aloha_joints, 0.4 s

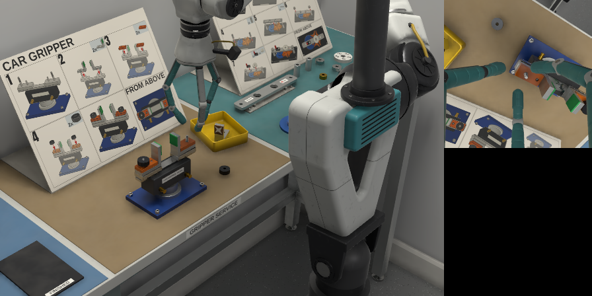R joints 138 24 -108 129 123 -68 3, 401 12 156, 0 0 -100, 1 100 0, 37, tips 0 -25 200, 22 13 199, -21 12 200. Torso joints 286. Camera -555 968 976, 56 -62 -55, -73 -69 2
[2.416, 0.411, -1.892, 2.255, 2.147, -1.184, 0.051, 0.21, 0.000, -0.025, 0.200, 0.022, 0.013, 0.199, -0.021, 0.012, 0.200, 0.286]

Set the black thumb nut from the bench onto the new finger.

[2.433, 0.572, -1.968, 2.445, 2.065, -1.153, 0.063, 0.21, 0.000, -0.025, 0.200, 0.023, 0.013, 0.199, -0.021, 0.012, 0.200, 0.286]
